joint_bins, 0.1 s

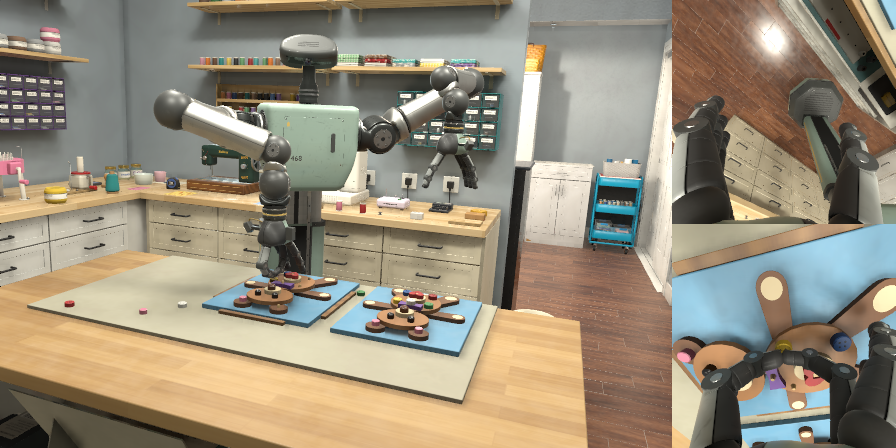R joints 104 38 -115 106 -71 6 24, 513 -201 916, 1 1 -100, -68 74 0, 0, tips 0 -9 129, 23 94 136, 0 4 131, -23 95 135. L joints 167 60 -145 130 -84 35 -125, 373 351 1133, 0 0 -100, 0 -100 0, 126, tips 0 76 145, 23 -74 147, 0 -74 147, -23 -74 147. Torso joints 742. Base. Camera 1846 -493 1324, -93 31 -19, 31 95 4

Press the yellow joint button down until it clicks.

125 128 127 126 130 126 127 0 128 128 128 128 127 129 128 128 128 128 128 128 128 128 128 128 128 128 128 255 128 128 128 128 128 128 128 128 128 128 128 128 128 128 128 128
